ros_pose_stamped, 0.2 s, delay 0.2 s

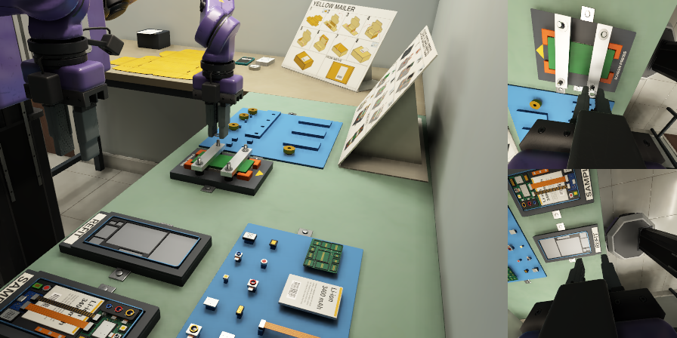R 380 -268 157, 0 0 -100, -100 0 0, 33. L 456 71 69, 0 0 -100, -100 0 0, 15. Base. Camera 785 -702 411, -27 85 -46, 95 32 4
right_pose: {position: {x: 0.3805, y: -0.2680, z: 0.1569}, orientation: {x: -0.708, y: 0.707, z: -0.001, w: 0.000}}
right_gripper: {position: 0.0331}
left_pose: {position: {x: 0.4559, y: 0.0706, z: 0.0690}, orientation: {x: -0.706, y: 0.708, z: 0.000, w: 0.001}}
left_gripper: {position: 0.0148}
base: {forward: 0.0000, left: 0.0000, turn_left: 0.000}

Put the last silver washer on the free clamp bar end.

right_pose: {position: {x: 0.3804, y: -0.2681, z: 0.1569}, orientation: {x: -0.707, y: 0.707, z: -0.001, w: 0.000}}
left_pose: {position: {x: 0.4559, y: 0.0703, z: 0.0575}, orientation: {x: -0.706, y: 0.709, z: 0.000, w: 0.002}}
left_gripper: {position: 0.0000}
